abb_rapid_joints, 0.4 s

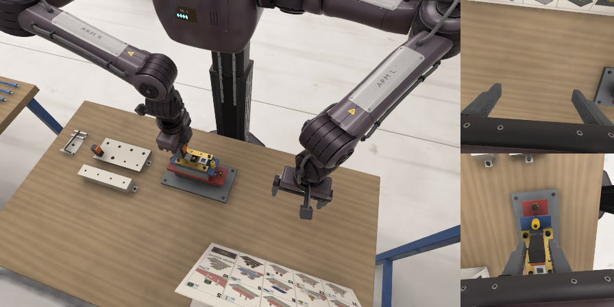R joints 101 10 -113 107 -67 4 96, 378 5 178, 0 0 -100, -100 0 0, 34. L joints 111 69 -129 108 -70 2 -53, 423 362 172, 0 0 -100, 1 -100 0, 110. Torso joints 872. Base. Camera 709 287 857, -46 -18 -87, -31 95 -3
T_ROB_R: MoveAbsJ [101.0,10.3,-112.7,107.1,-67.3,4.4,95.7], vmax, fine, tool0;
T_ROB_R: g_MoveTo 34.3;
T_ROB_L: MoveAbsJ [111.5,68.9,-128.9,107.8,-69.8,1.5,-53.1], vmax, fine, tool0;
T_ROB_L: g_MoveTo 110.0;
Set_torso [871.7];
Set_base [0.0,0.0,0.0];

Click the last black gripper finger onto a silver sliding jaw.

T_ROB_R: MoveAbsJ [105.5,13.6,-109.2,110.6,-70.5,8.6,96.3], vmax, fine, tool0;
T_ROB_L: MoveAbsJ [111.7,68.9,-128.8,107.9,-70.0,1.6,-53.0], vmax, fine, tool0;
Set_torso [870.3];
Set_base [0.1,0.0,0.0];
